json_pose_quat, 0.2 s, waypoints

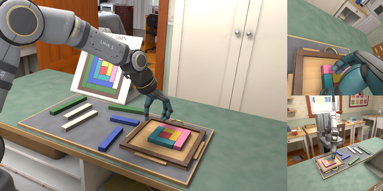R 515 -181 75, -7 9 -99, 71 -69 -11, 44, tips 13 11 105, 18 67 106, 4 68 105. Base. Camera -163 -468 466, 82 41 -39, 45 -89 4
{"arm": {"position": [0.515, -0.181, 0.075], "rotation": [0.053, -0.920, -0.389, 0.016], "gripper": 0.044, "thumb": [0.013, 0.011, 0.105], "index": [0.018, 0.067, 0.106], "middle": [0.004, 0.068, 0.105]}, "base": [0.000, 0.000, 0.000]}

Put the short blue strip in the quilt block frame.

{"arm": {"position": [0.519, -0.126, 0.076], "rotation": [0.022, -0.837, -0.547, 0.009], "gripper": 0.043, "index": [0.018, 0.068, 0.106]}}
